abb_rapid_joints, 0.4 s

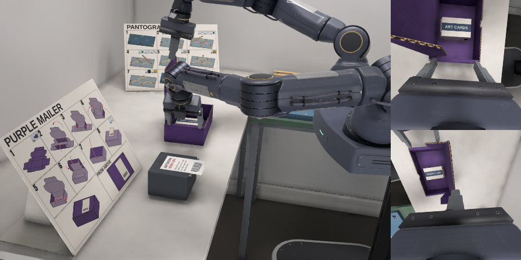R joints 20 63 66 57 -78 89 -55, 655 -201 267, 18 -2 -98, 98 -10 18, 0. L joints 13 89 65 59 -65 65 -58, 594 -59 84, -6 -50 -87, -99 12 0, 91. Torso joints 529. Base. Camera 494 1274 677, 4 -91 -42, -100 -7 4
T_ROB_R: MoveAbsJ [19.7,62.9,66.1,56.7,-77.8,88.7,-54.7], vmax, fine, tool0;
T_ROB_R: g_MoveTo 0.0;
T_ROB_L: MoveAbsJ [13.4,89.5,65.1,58.6,-65.5,65.2,-58.2], vmax, fine, tool0;
T_ROB_L: g_MoveTo 91.4;
Set_torso [528.6];
Set_base [0.0,0.0,0.0];

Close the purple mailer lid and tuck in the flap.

T_ROB_R: MoveAbsJ [20.0,63.6,65.5,57.0,-78.0,87.5,-54.5], vmax, fine, tool0;
T_ROB_R: g_MoveTo 0.2;
T_ROB_L: MoveAbsJ [13.0,91.5,63.8,57.3,-66.0,63.3,-58.5], vmax, fine, tool0;
Set_base [-0.2,0.0,0.0];
